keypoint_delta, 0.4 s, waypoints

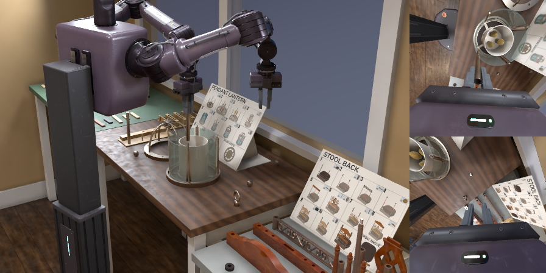R 219 622 1813, 0 100 0, 100 0 1, 18. L -63 662 1871, -1 100 0, 69 0 72, 13. Base. Camera 990, 0 38 92, 100 0 0

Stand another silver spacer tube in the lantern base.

L499512499490499492508500510 B500500500
